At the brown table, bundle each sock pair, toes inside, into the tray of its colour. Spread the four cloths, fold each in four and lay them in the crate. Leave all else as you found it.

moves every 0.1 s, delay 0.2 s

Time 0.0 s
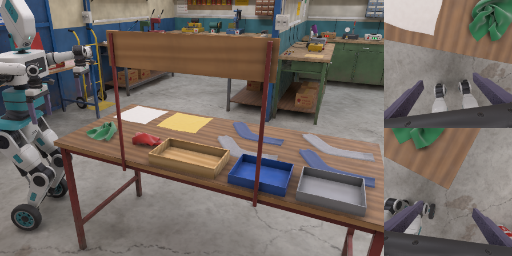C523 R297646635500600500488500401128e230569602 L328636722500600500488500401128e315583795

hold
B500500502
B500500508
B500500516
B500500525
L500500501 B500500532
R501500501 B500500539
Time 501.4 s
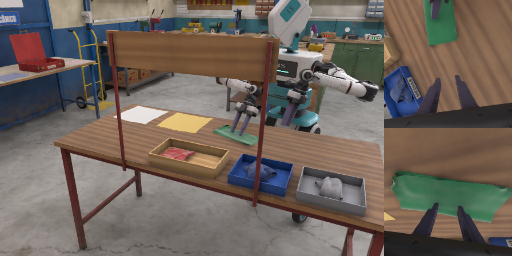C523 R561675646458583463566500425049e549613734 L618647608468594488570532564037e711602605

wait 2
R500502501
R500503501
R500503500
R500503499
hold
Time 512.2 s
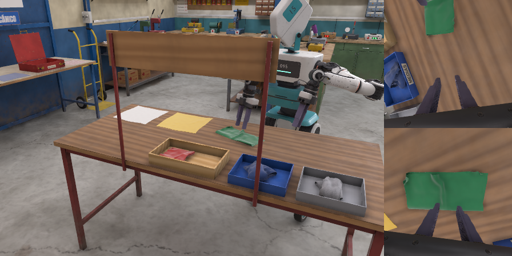C523 R569662638482598492556503417043e553599716 L634647603470594484562532572037e724602610

B500500538
B500500520
R499500501 L498500500
R498500501
L499500500
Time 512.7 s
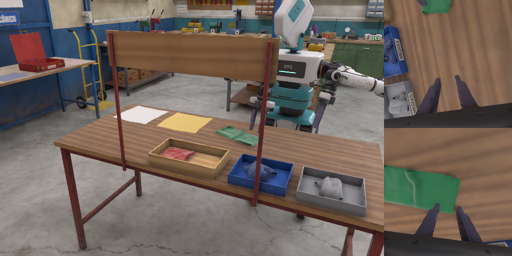C523 R584662625483598489567504426043e557599697 L653647600472594480551532580037e744602622

hold
hold
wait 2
R501502500
R501505499
R502509498
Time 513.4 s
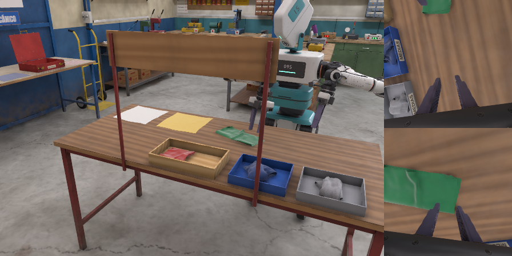C523 R583662625483598489567503426043e557599698 L652647600472594480551532580037e743602621

R503512498500500501504
R503514498
R502515498501500501505
R501516499
R501516500
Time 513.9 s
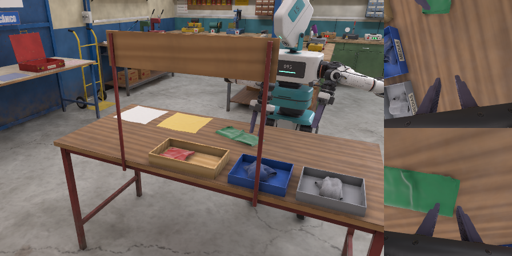C523 R585667624482598489567504426043e558601697 L652647600472594480551532580037e743602621

R500515500
R500513500
R500510500
R500507500
hold
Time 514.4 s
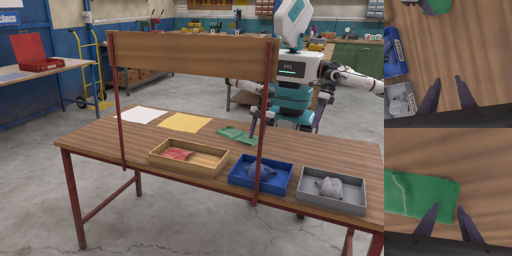C523 R585676624482598490567505426048e560606696 L652647600472594480551532580037e743602621

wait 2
R500500500
R499501499
R499502499
R500502500
hold
